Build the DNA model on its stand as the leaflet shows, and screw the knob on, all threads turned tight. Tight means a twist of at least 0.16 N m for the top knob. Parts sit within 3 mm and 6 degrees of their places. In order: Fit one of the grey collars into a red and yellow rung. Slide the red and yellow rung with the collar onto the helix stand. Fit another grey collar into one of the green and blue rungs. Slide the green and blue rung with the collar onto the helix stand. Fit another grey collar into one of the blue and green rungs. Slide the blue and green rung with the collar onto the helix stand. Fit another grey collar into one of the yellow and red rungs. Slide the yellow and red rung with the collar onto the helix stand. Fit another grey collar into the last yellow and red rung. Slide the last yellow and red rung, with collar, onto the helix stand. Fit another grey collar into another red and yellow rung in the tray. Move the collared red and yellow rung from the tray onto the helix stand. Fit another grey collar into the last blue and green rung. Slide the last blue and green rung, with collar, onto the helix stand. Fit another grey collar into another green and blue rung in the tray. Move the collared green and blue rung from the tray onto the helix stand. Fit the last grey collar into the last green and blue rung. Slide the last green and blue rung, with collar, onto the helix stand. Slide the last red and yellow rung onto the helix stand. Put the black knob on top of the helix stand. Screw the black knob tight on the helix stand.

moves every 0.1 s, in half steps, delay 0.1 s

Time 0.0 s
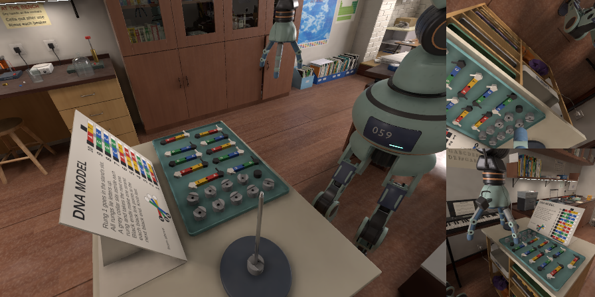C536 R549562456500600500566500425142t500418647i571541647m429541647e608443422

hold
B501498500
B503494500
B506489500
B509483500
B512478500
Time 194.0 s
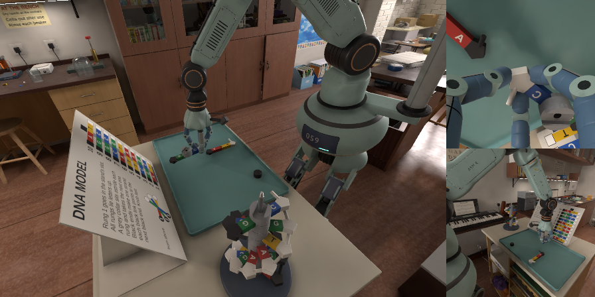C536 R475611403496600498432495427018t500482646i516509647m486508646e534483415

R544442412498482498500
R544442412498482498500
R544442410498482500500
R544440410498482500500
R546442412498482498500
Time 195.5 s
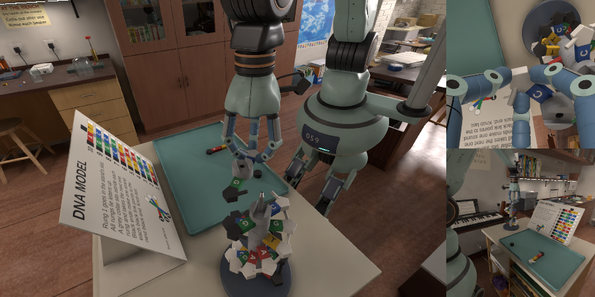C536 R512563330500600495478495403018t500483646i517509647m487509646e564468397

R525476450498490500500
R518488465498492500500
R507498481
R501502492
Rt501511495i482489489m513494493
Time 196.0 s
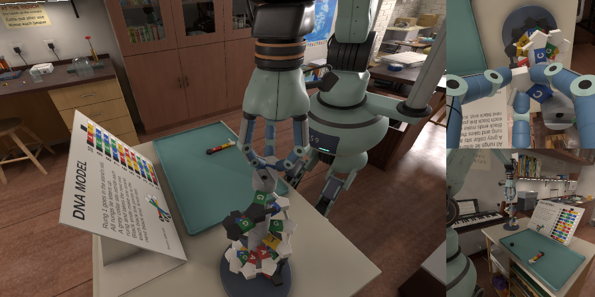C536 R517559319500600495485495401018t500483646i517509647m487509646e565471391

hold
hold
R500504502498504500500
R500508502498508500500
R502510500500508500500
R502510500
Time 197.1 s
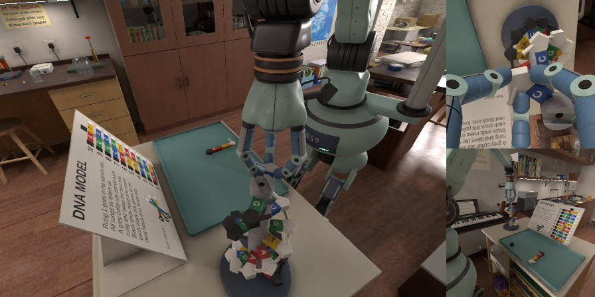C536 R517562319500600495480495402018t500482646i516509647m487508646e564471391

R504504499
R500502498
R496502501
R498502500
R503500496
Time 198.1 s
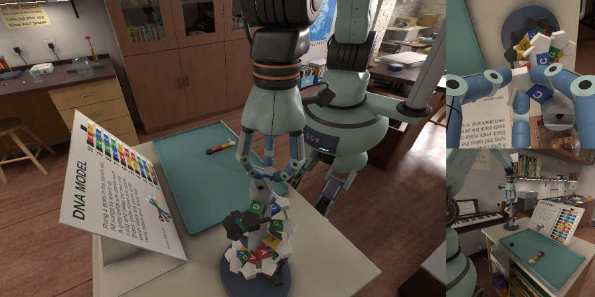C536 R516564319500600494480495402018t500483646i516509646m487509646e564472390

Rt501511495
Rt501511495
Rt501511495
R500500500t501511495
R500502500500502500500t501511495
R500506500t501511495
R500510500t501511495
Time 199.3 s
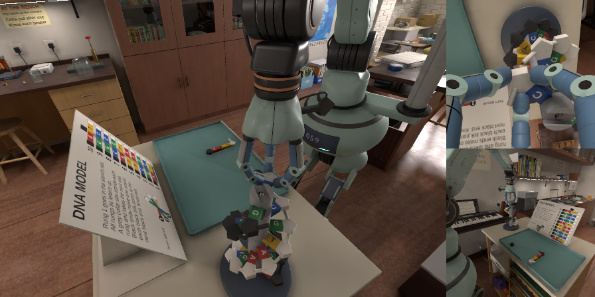C536 R517568319500600495480495402018t500483646i516509646m486508646e563473389

Rt501511495
Rt501511495
Rt501511495
Rt501511495
Rt501511495
R500502500t501511495
R500504500500498500500t501511495
R500508502t501511495
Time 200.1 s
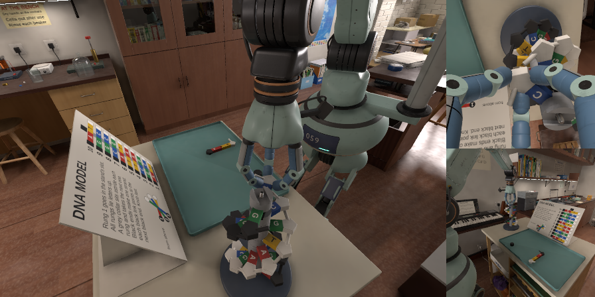C536 R517570319500600495480495402018t500483646i516509646m486509646e563473389

R498508502500498500500t501511495
R498510500t501511495
R500510500t501511495
R500510500t501511495
R500508500t501511495
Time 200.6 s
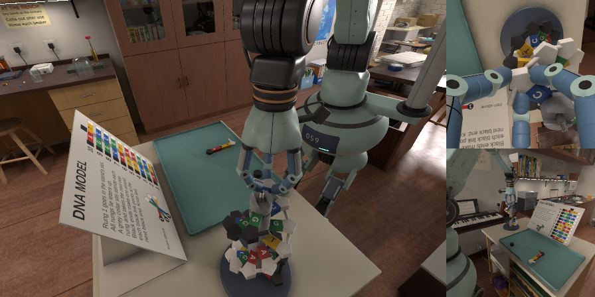C536 R517572319500600495481495402018t500483646i516509646m486509646e563474389

Rt501511495
Rt501511495m511495495
Rt501511495
Rt501511495
Rt501508496i485491492m509496496
Rt500503499i495497498m503499499
R500498500t500499500i501500500m499501500
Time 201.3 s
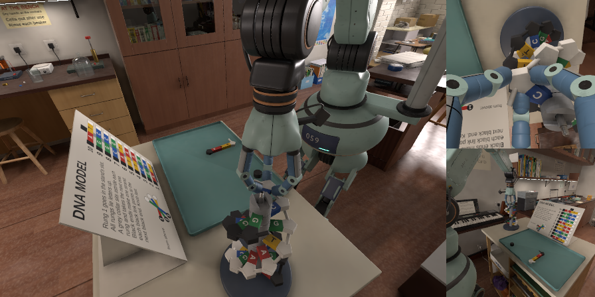C536 R517573319500600494481495402018t500483646i516509646m486509646e562474388

Rt500497500i503502500m497502500
R500496500t500495500i504502500m496503500
R500488500t500491500i507504499m491505500
R500476502t500493500
R504462511500502500500i503502500m495502500
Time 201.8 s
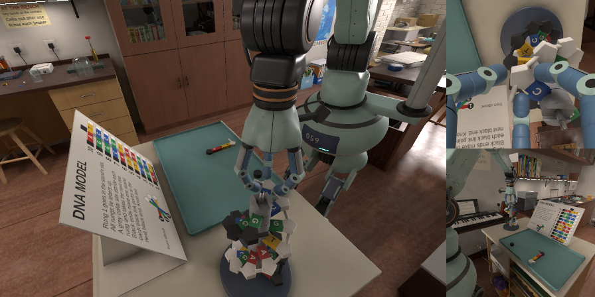C536 R517571320500600495481495402029t500477646i521512647m482512646e563473389

R506454523500506500500
R503460543500520500500
R498476559500538500500m499500500
R488504571502558498500
R478526579502578498500t500500501
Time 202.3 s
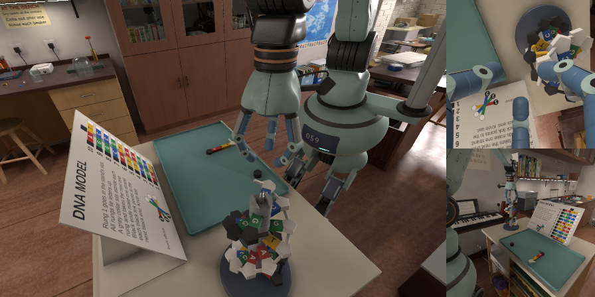C536 R517562330499600494461494408039t500472646i524514647m476514646e567467397

R472540580500590500500
R468542578500592500500
R466544579502594500500
R466544579502596500500
R468544578502596500500
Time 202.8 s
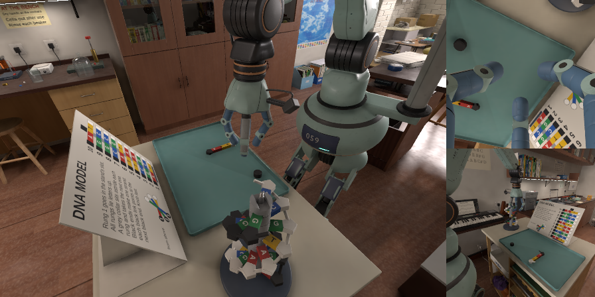C536 R508573353496600498404495471039t500472647i524514647m476514646e566464404

R468544578502594500500
R466544577502594500500
R466546579502596500500
R466546579502596500500
R466544579500596500500
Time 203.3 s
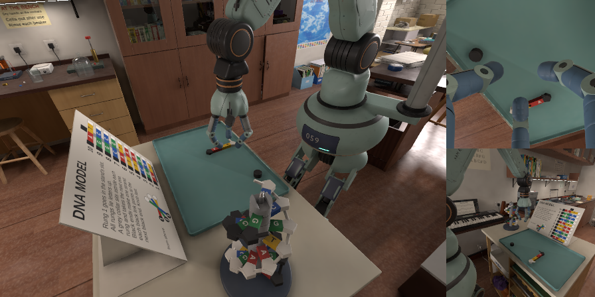C536 R500584372497600502414496550039t500472647i524514647m476514646e560466407

R466544579500596500500
R466544579502596500500
R466544577502594500500
R466544577502594500500
R466544579502594500500
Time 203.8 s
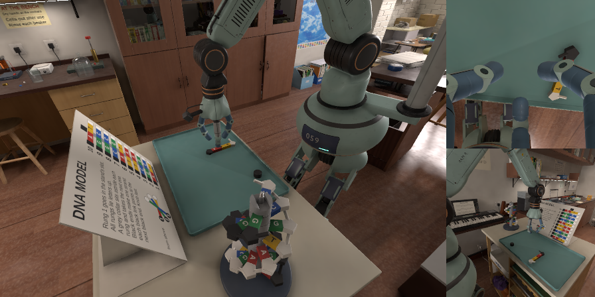C536 R491597395500600504488496599039t500472647i524514647m476514646e549471411

R466544577500592502500
R470546570500586502500
R476550559500572500500
R483550542502550500500
R490544525502530500500
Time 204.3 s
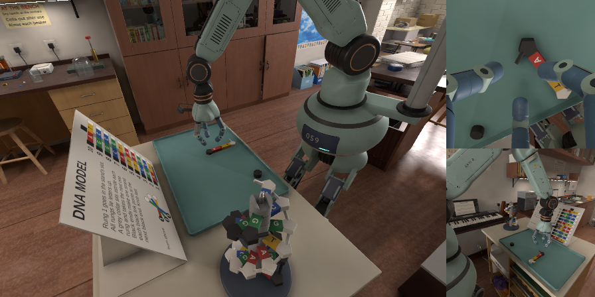C536 R482610414504600502564496577039t500472647i524514647m476514646e536480418

R496534511500514502500
R497522504500504502500
R500510500
R500504498
hold
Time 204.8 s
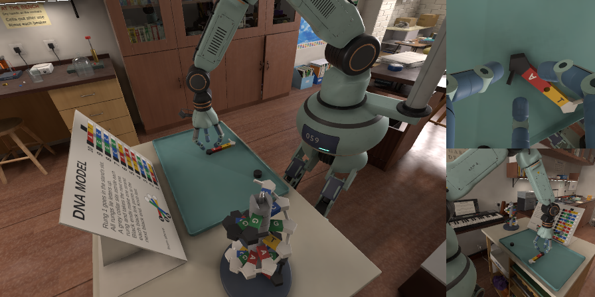C536 R481618418504600502575496566039t500472647i524514647m476514646e531485419

hold
R500508500
R500518500500498500500
R500528500
R500532500
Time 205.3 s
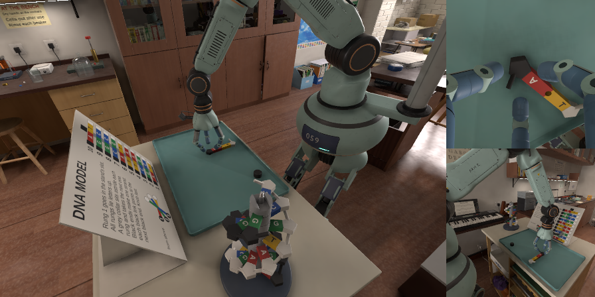C536 R481621418504600502574496567039t500472647i524514647m476514646e530486418

R500530500
R498520500
R500510500
hold
hold
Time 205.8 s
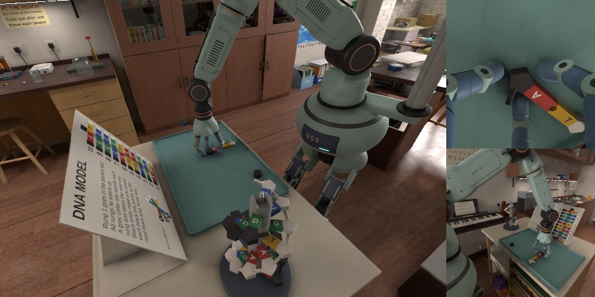C536 R481626418504600502574496567039t500473647i524514647m476514646e527490418

Rt500505500i496498500m504498500
hold
Rt500506500i496497500
Rt500506499i495497500m504498500
Rt500506499m504498500
Rt500506500i495498500
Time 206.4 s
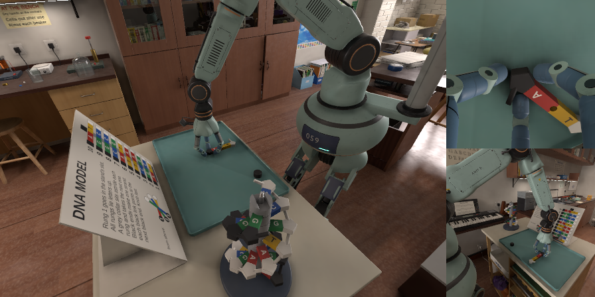C536 R481626417503600502574496567029t500477647i519511647m480512646e527490418

Rt500505500i495497500m504498500
Rt500500499i499500500m504498500
Rt500500499m502499500
Rt500507497i492495496m505497497
Rt500512496i487492493m510495494
Ri486492493m510495494
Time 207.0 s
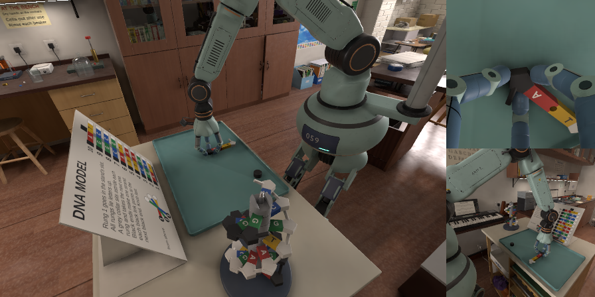C536 R481626418504600502574496567021t500481646i516510647m484509647e527490418

R500498500i487491493
R500492500
R500482500
R500476500
R500476500
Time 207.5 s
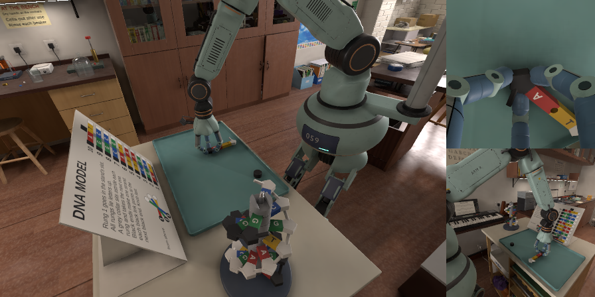C536 R481624418504600502574496567019t500483646i515510647m485508645e528489418

R500480500
R500486500
hold
Ri487490493m510496496
hold
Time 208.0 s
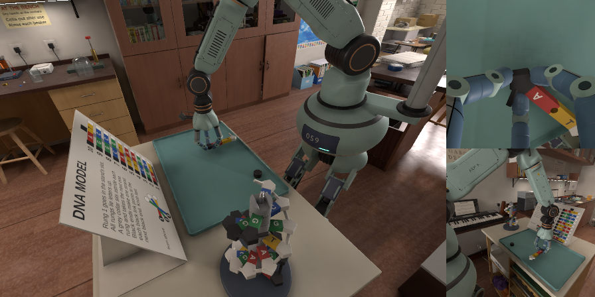C536 R481620418504600502574496567019t500483646i515510647m485508645e530486418

hold
R503494492500496500500
R507488481500494500500
R512478464500488500500
R517468446500482500500
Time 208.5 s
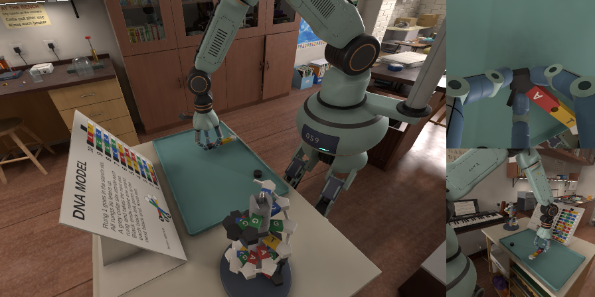C536 R482618416504600502572496569019t500483646i516510647m485509646e531485418

R522456429502476500500
R527448413502470500500
R530444408500468500500
R530442406500468500500i486489492m511496495
R531440404500468500500t500511495i485488491m513496494
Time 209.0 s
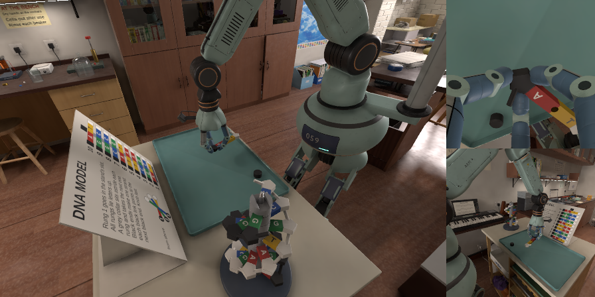C536 R488606396502600504554496584019t500483646i516510647m485509646e542477409

R531440404500466500500i484488490m513495494
R530442406498466500500t500513494i482487489m514494493
R531442404498468500500
R530444406500468500500i482488489
R531442404500466500500
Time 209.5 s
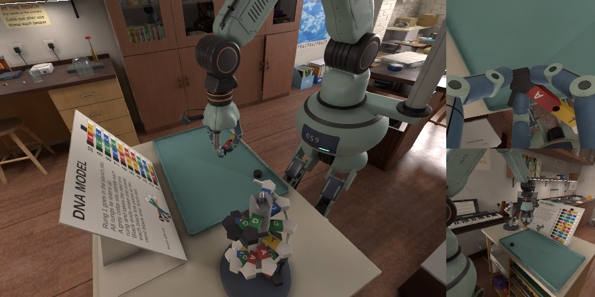C536 R497590369500600504525496597018t500483646i516509647m486509646e554471403

R530442406498468500500
R530440406498468500500
R530442408500468500500
R528444405500468500500
R528444405498468500500
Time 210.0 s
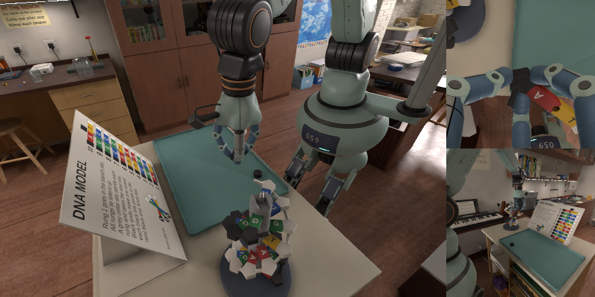C536 R505573343498600504494496600018t500483646i516509647m486509646e561470396

R530442406498466500500
R530444408500468500500
R527446411500470500500
R523456427498474500500
R518464440498480502500
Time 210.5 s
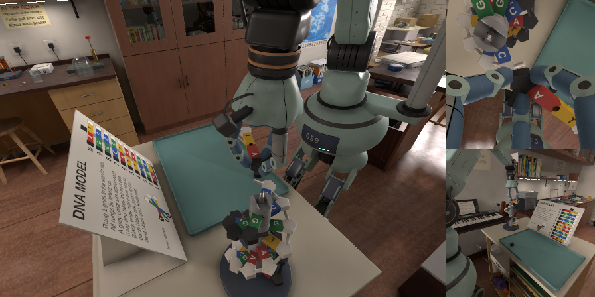C536 R513558317496600503464496593018t500483646i516509647m486509646e563475386

R513474458498486502500
R508484475500490500500
R504492489
Rt501512494
hold
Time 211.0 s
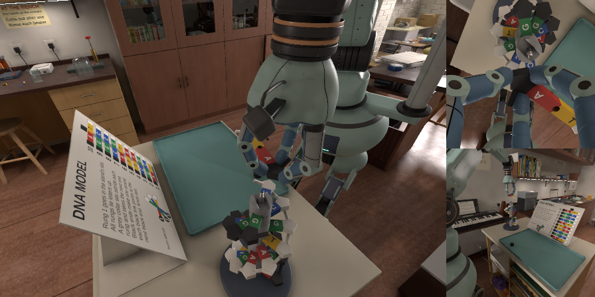C536 R517552307495600502452496588018t500483646i516509647m486509646e564479381

hold
R498508489498502500500
R497514479
R497518471500502500500
R498520467500504500500t501512495i481488489
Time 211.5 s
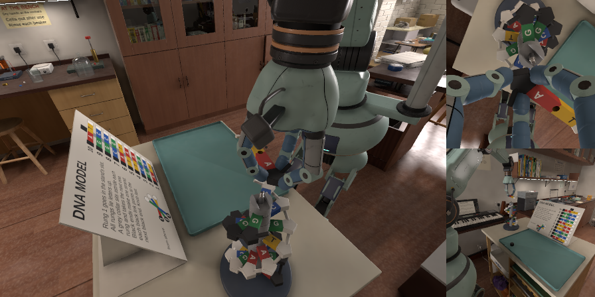C536 R516553304495600501453497588018t500484646i516509647m486509646e563481379

R498522467500504500500
R497520469
R499518473500502500500t501510495i484490490m510496495
R498516477t501508497i486491492m507497497
R498512487500502502500t501508497
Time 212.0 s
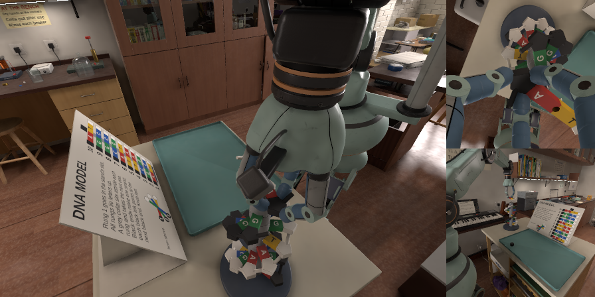C536 R516559296496600502456496589018t500483646i516509647m486509646e561490371

R499510496t501508496i485490491
R502512500t501508496i484489491m508497496
R500512500
R500512498
R502512498
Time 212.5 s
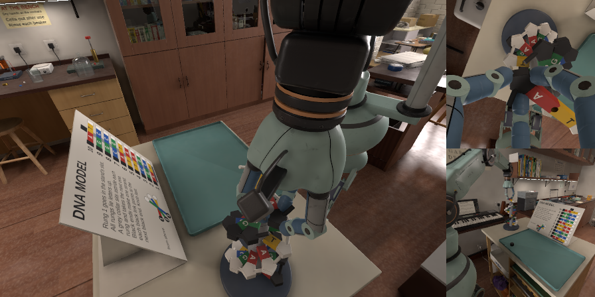C536 R516562294495600502456496590019t500483646i515510647m485509646e560492370

R500508498
R496504499t501509496i484489490m510497496
R500502500t501509496
R504502503t501509496i484488490
R502502502t501510496i485489491m511497495
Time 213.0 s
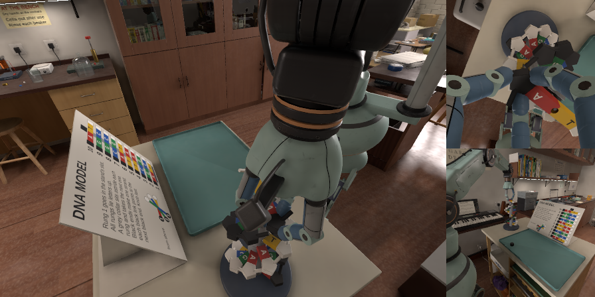C536 R515564294495600502456496590019t500483646i515510646m485509646e560493369

R496500499t501510496
R498500500t501510495m511497495
R504502503t501510495i484489490
R504502501t501511495m512496495
R498502498t501511496i483488490
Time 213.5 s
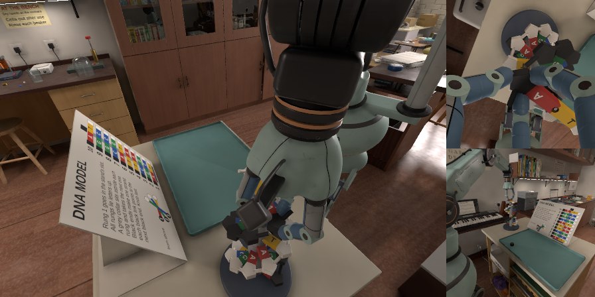C536 R516564294495600502456496590018t500483646i516509647m485509646e560492370

Rt501511495m512495494
Rt501511495i482488489
Rt501511495m513495494
Rt501511495
hold
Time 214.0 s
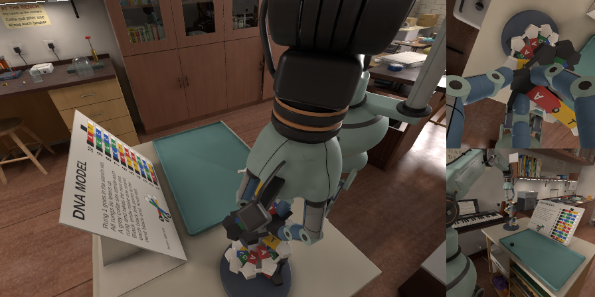C536 R516565294495600502456496590018t500484646i516510647m485509646e560493370

R500502500500498500500
R502502500
R502502500500498500500
R500504500
R500508500
R500512500t501511495i482487489m512496494
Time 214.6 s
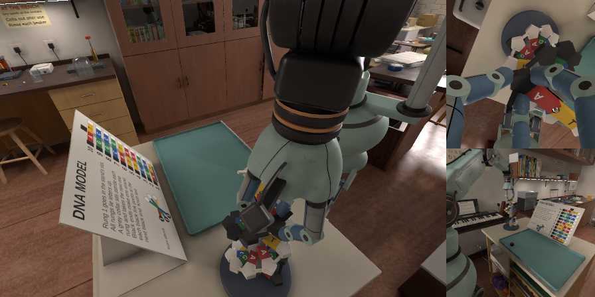C536 R516565294495600502455496589018t500484646i516510647m485509646e560492370

R500510500t501511495
R500506500t501511495
Rt501511495
Rt501511495
R500500500t501511495
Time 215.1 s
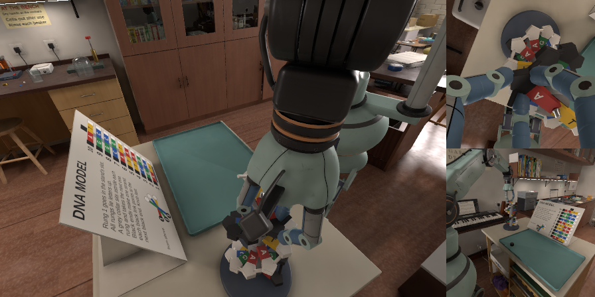C536 R516567294495600502455496589018t500484646i516510647m485509646e560493370

Rt501511495
Rt501508496i486490492m509497496
Rt500503499i495497498m503499499
R500498500t500499500i501501500m499501500
Rt500497500i503501500m497502500
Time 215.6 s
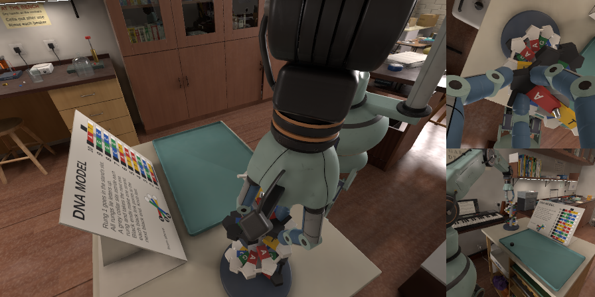C536 R516567294495600502455496589019t500483647i516510647m485509646e560493370

R500496500t500495500i504502500m496503500
R500486500t500489499i508504499m491505500
R502476500500498500500t500492500i506503500m494503501
R511470508500494498500i504502500
R524468516500488498500i501500500
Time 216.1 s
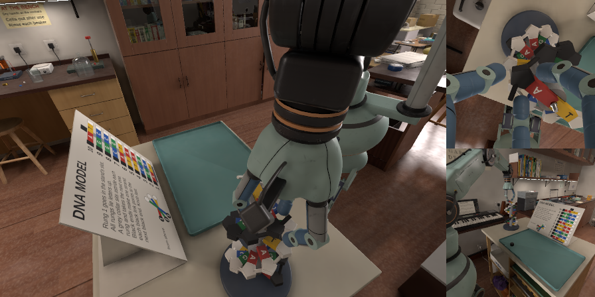C536 R516564294495600502454496589037t500473646i523514647m478514646e561492370

R542478528500476500500m499500500
R560496541500466500500
R574520555500456498500
R574538566500448498500
R555548572500442498500
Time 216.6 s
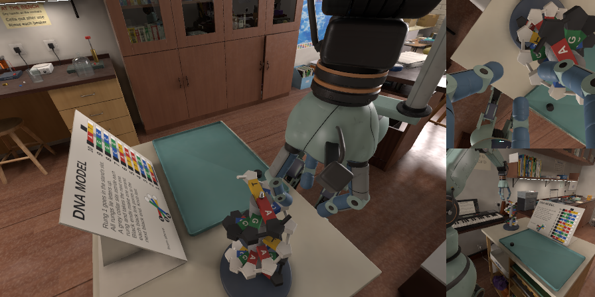C536 R529562304495600500433497574039t500472647i524514647m476514646e568477380

R535552581500436498500
R509556591502432498500
R490558596502430498500
R481562600503428496500
R477560599502426498500
